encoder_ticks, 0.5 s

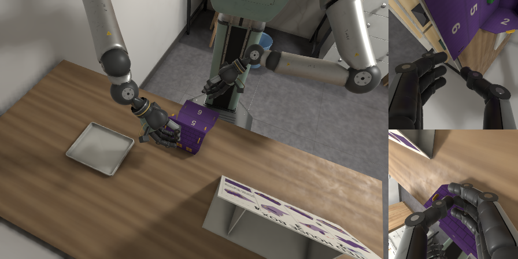R joints 97 38 -119 85 -32 29 -135, 616 -104 916, 4 62 -79, 23 -77 -59, 0, tips 0 -8 144, 23 2 145, 0 6 147, -23 2 145. L joints 56 38 -118 136 19 -56 -117, 327 -56 861, 44 -62 -65, 54 -40 74, 21, tips 0 20 145, 23 -18 147, 0 -18 147, -23 -18 146. Torso joints 742. Camera 942 29 1577, -50 -10 -86, -28 96 5
3151,2482,690,3017,1685,2380,516,0,0,-8,144,23,2,145,0,6,147,-23,2,145,2683,2484,707,3596,2267,1415,714,21,0,20,145,23,-18,147,0,-18,147,-23,-18,146,742

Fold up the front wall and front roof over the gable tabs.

3151,2482,690,3017,1684,2379,517,0,0,-6,143,23,3,146,0,3,145,-23,2,145,2645,2466,698,3588,2354,1416,643,21,0,21,145,23,-18,147,0,-18,146,-23,-18,147,742
